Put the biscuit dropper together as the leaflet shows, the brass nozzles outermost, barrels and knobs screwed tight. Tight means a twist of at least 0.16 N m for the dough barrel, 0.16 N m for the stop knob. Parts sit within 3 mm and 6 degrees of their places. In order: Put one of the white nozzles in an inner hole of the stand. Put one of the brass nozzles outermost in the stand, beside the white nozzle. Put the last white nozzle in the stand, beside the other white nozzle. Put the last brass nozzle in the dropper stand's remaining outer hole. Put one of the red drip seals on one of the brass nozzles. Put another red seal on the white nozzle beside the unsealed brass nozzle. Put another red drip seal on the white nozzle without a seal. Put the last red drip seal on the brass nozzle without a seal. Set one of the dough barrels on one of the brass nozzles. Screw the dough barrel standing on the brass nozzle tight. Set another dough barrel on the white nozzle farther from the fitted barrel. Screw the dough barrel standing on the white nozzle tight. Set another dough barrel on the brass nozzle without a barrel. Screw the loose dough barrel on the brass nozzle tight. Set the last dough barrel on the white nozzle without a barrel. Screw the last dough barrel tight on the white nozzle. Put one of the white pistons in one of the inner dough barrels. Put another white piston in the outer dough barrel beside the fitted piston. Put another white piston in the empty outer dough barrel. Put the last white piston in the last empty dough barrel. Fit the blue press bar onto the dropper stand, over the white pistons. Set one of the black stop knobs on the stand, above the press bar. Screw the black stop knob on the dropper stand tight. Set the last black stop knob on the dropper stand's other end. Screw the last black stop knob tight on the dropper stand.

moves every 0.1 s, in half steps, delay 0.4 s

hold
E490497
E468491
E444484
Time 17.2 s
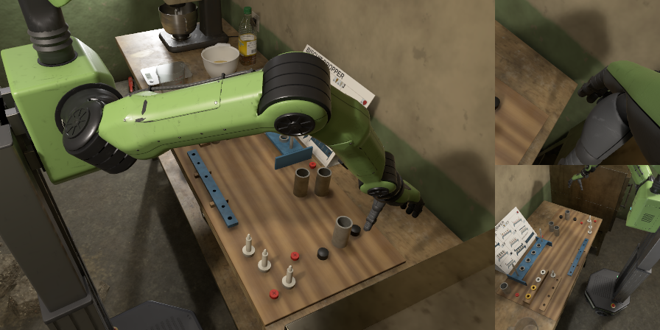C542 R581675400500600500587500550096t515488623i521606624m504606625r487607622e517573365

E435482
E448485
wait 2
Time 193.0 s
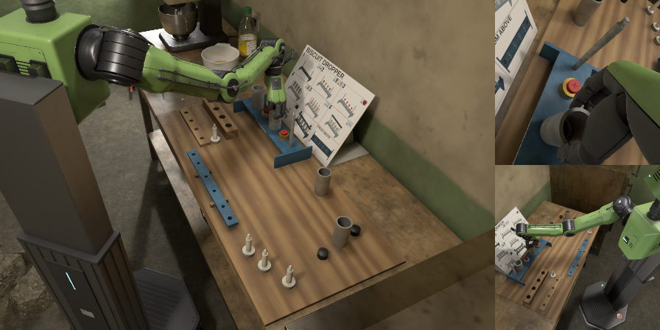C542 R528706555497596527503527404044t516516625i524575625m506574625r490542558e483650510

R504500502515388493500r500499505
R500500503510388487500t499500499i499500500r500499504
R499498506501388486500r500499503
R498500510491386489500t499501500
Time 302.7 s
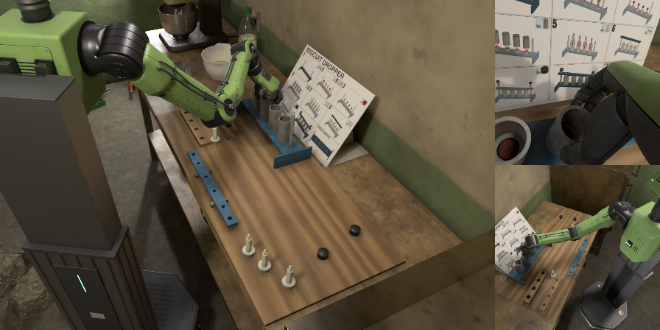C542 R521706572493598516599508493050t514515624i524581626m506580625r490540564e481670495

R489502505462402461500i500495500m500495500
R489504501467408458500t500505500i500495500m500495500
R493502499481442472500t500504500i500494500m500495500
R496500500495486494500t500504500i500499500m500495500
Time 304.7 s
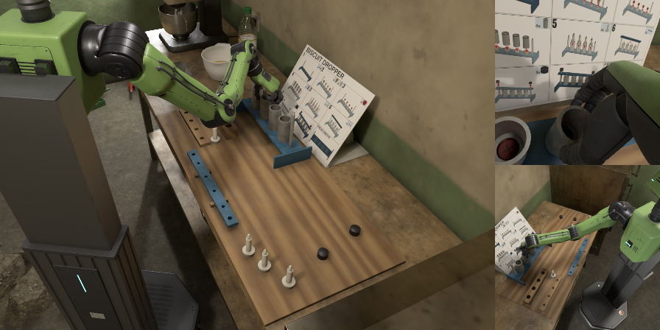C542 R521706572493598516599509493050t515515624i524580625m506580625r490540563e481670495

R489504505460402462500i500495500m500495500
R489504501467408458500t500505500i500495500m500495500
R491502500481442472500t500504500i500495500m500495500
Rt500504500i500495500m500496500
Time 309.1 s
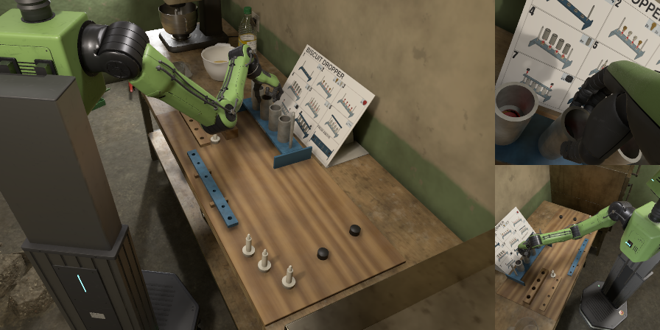C542 R521706572496600508599503515038t515521624i525574625m506575624r490542557e481671492

R496500500t501523494i499492498m500493499
Rt500522495i499494499m500494500
Rt500521495m499495500
Rt500511498i499497500m500497500
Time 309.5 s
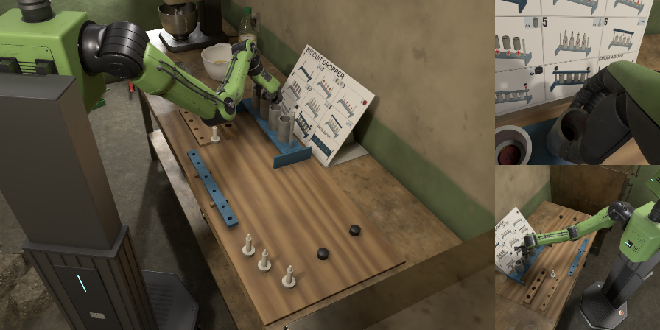C542 R522706572491597523592517464039t515519625i524572625m506573624r490543556e480668499

Rt500501500i500499500m500500499
Rt500499500i500501500m500501500
Rt499498500i500503500m500503500
Rt499497500i500504500m500504500
Rt499492499i500508500m500508500r500499502
Rt499494499i499506500m500506501r500498506
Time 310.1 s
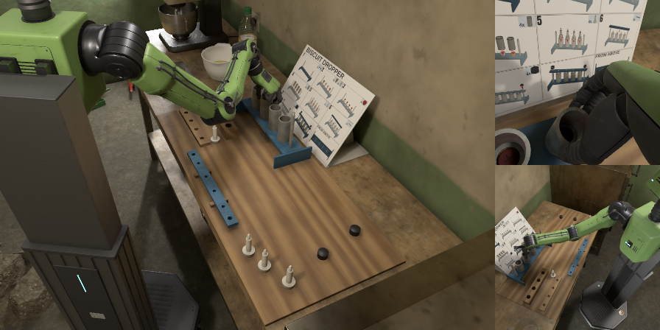C542 R522706572491597523591517463042t517516625i525573625m507574624r490543556e480668499

R497500504t499498499m500503501r500497507
Rr500498506
Rr500500504
R500500500496476493500t500501500r500500503
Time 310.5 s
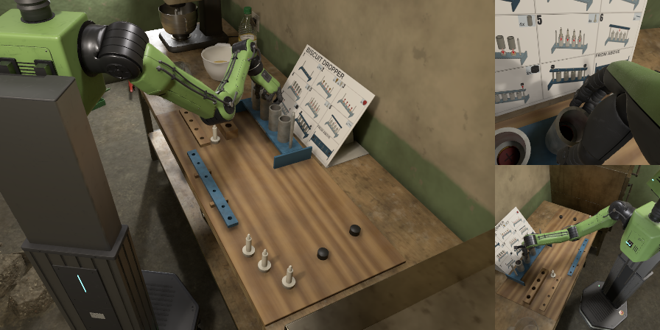C542 R521706572491597524591518463056t515510624i525581625m507581624r490542558e480668500

R500500500491432482500i500501500m500501500
R499498503480404474500r500500501
R496498506468398474500
R494500510460398471500
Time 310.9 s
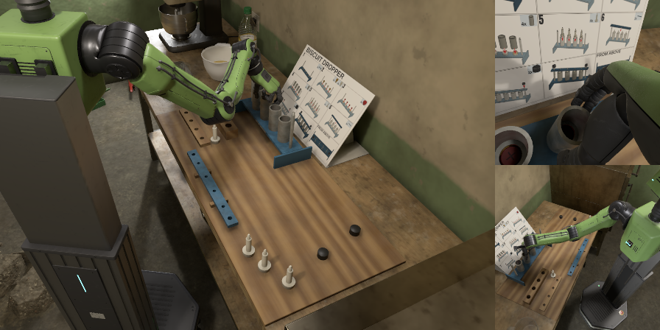C542 R521706572491597522594516469056t515511624i524581625m507582625r490540565e480668499

R491502509457398468500
R490502507458402463500t500505500i500495500m500492500
R488504504463404458500m500490500
R491502500473426465500t500505500i500495500m500495500
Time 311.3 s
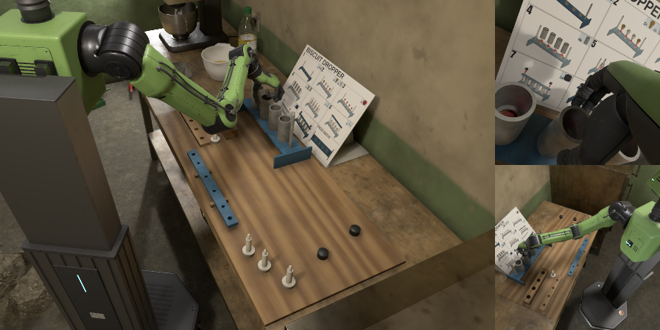C542 R521706572502600497592499540056t515511624i524582625m507583625r490540566e481671492

R495502498488464481500t500504500i500495500
R496502500497490495500t500504500i500495500
Rt500504500i499500500
Rt500499500i499499500
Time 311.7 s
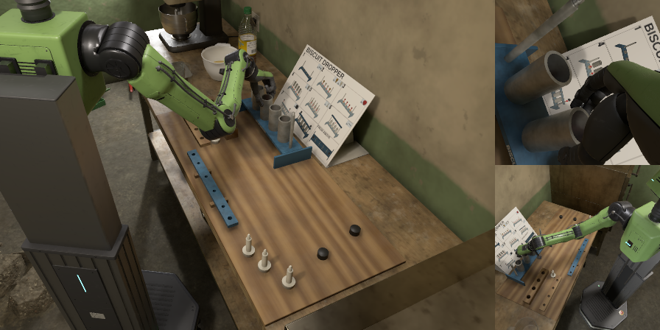C542 R521706572537591483546497589046t515516624i524578625m507576626r490540566e480673487

R500498500505514509500t501511498i499494499m499493498r500500498
R504498500513540520500t502523495i499487498m499488497r500500497
R507498501519558528500t503529492i499484497m499484495r500500497
R506498499524564528500r500500497
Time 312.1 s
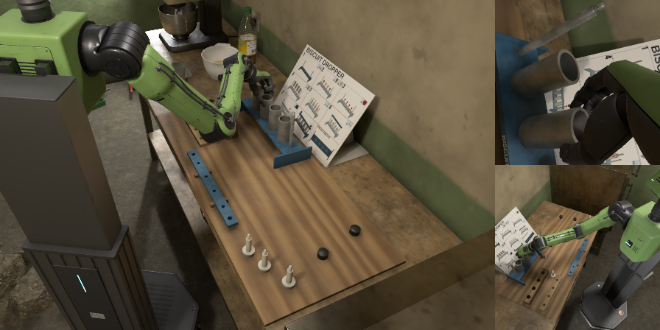C542 R521706573540590484542497591043t515519624i524577625m507577625r490540566e480674486

R505498497524566526500t503530491i498484496m500484495r500500497
R506498495528566524500t505530491m500484496r500500497
R504498494522552516500t507529491m500485496r500501497
R502498495511526508500t509527492i498486497m500486497r500501497
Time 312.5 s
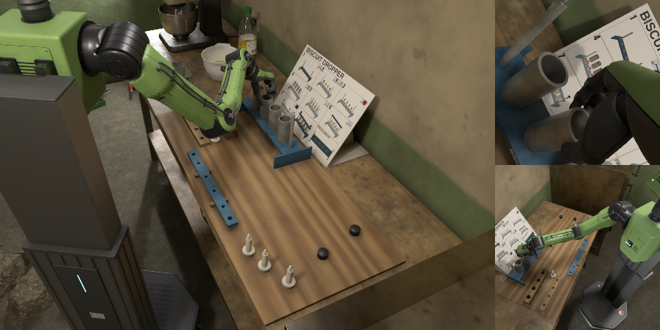C542 R521706573521597484568497573038t514521624i524574625m506574625r490540563e480672490

Rt510525493i498487497m499487497
Rt511524494i497488498m499488497r500501498
R499498498500500500500t511522494m499488497
R499498498505510502500t510521495i497489498m500489498r500501499
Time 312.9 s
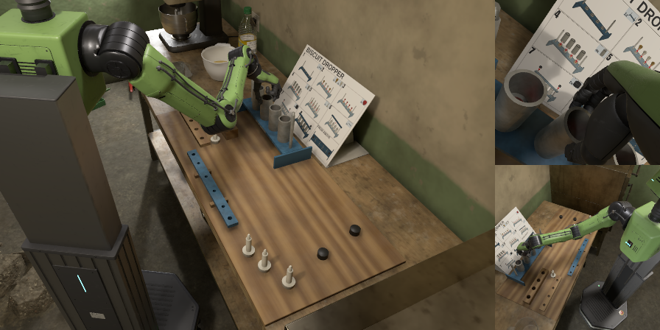C542 R521706573502600497592499539037t510521624i525573625m507574625r490541558e481671492

R501498497514530509500t510520496m500490498r500501499
R500498496520544512500
R500500496520548512500t510519496i498489498
R501500497516538510500
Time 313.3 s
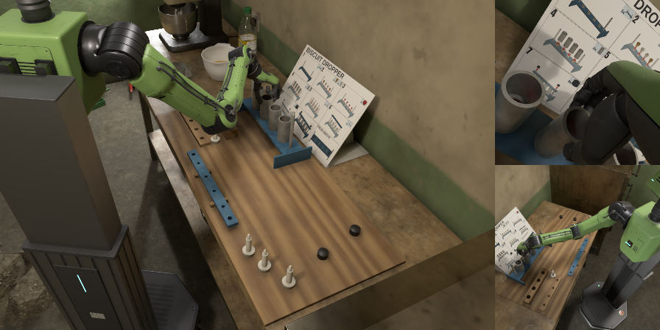C542 R521706573502600497592499539038t512521624i524574626m506574625r490542557e481671492

R500498500507520505500t511518496i498490498m499491498
Rt514518496
hold
hold
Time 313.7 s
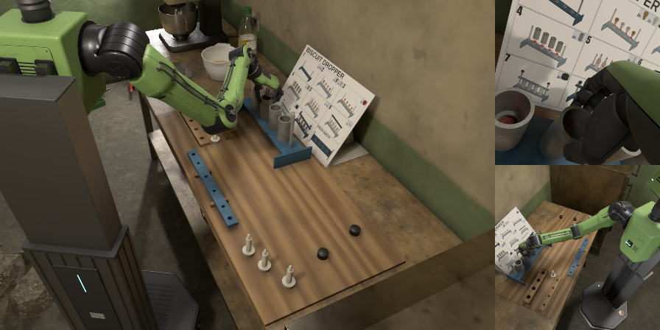C542 R521706572495599513600504508038t510521624i524574626m507574625r490543556e481671492

Rt508509499i499495499m499495499
Rt499500500i500499500m500499500
Rt500499500i500501500m500501500
Rt501498500i500503500m500503500
Rt501497500i500504500m500504500
R499500498t503491500i500507500m500508500r500499502
Rt504492500i499506500m500505500r500499505
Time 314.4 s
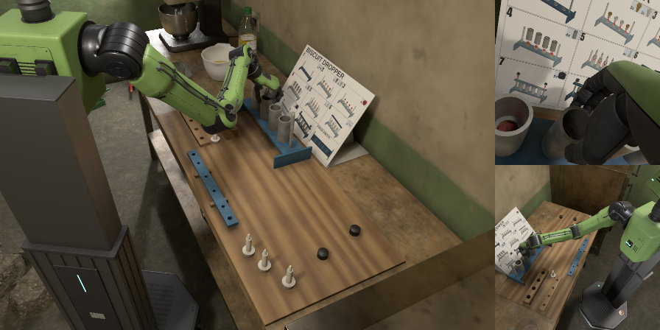C542 R521706572495599513600504506040t508520624i525574626m507575625r490543556e481670493

Rt504495500i499503500r500499505
Rt503499500r500499506
Rr500499505
R498500501491478496500r500499504
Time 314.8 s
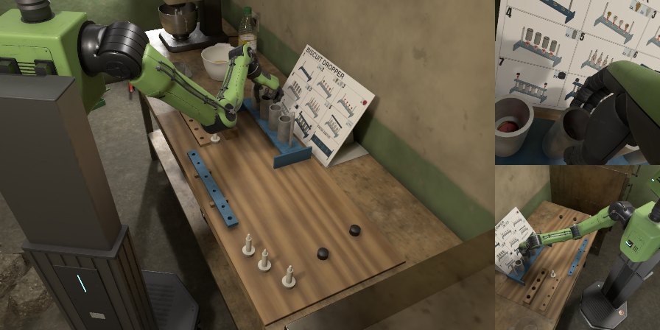C542 R521706572495599513600505506053t511513624i524580626m507582625r490542557e481670493

R496500506474440484500
R495500507462412475500t501505500i500492500m500491500
R493500508458404470500i500490500m500490500r500500501
R494500505467424474500t501505500i500495500m500495500
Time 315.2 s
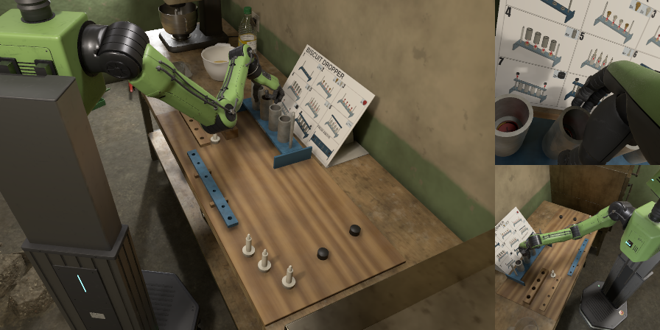C542 R521706572495599512600504507056t514511624i524582626m507583625r490541564e481671493

R495500503484462486500t500504501
R497500499503504501500t500504500
R501500497516540514500t500504500
R504500498524560521500t500505500
